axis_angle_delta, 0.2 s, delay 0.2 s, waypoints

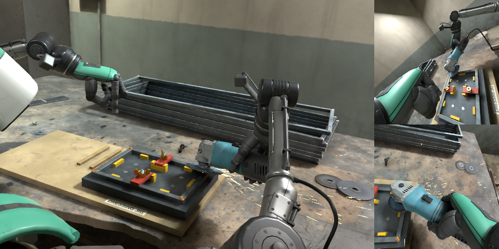R 668 -207 128, -31 38 -87, 90 -18 -40, 30, tips 23 27 123, 19 78 125, 4 66 124, -12 64 121, -26 68 109. L 583 112 215, 24 -24 -94, -69 64 -34, 0, tips 21 -44 80, 18 -45 124, 6 -44 74, -10 -40 66, -23 -38 60. Base. Camera 6 -509 500, 77 53 -35, 59 -80 7

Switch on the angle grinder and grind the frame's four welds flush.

right position: 0.1 -0.1 0.5; rotation: 0.42 -0.89 0.18 0.4; gripper: 1.5; thumb: 0.1 3.7 -1.7; index: 0.1 -2.9 -0.7; middle: 0.1 -0.9 -0.4; ring: 0.0 -0.1 0.0; little: 0.1 -0.1 0.0
left position: -0.1 0.0 0.1; rotation: -0.26 -0.97 -0.04 0.1; thumb: 0.0 0.0 0.0; index: -0.1 -0.1 0.1; middle: 0.0 0.1 0.0; ring: 0.0 0.0 0.0; little: 0.0 0.0 0.0
base: 0.0 0.0 0.0
